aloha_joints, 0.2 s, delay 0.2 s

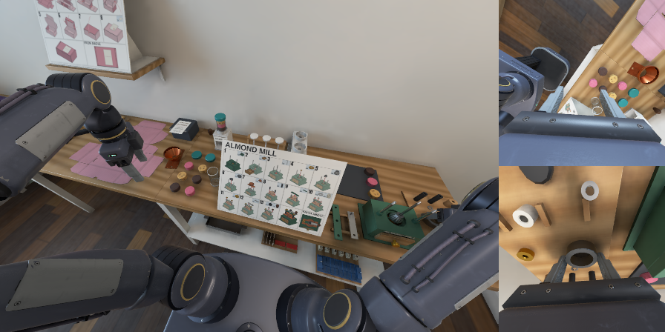R joints 24 42 -45 72 50 51 98, 476 -616 34, 42 0 -91, 1 100 0, 59. L joints -3 -15 -20 98 -24 90 103, 272 408 281, 0 -1 -100, 87 50 -1, 70. Torso joints 498. Base. Camera 47 18 658, 63 16 -76, 24 -97 0
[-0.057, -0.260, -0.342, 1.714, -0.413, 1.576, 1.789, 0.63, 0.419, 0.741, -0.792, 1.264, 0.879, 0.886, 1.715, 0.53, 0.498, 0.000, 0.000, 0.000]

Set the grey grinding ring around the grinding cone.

[-0.057, -0.261, -0.343, 1.715, -0.413, 1.576, 1.788, 0.63, 0.389, 0.706, -0.815, 1.272, 0.850, 0.909, 1.744, 0.44, 0.498, 0.000, 0.000, 0.000]
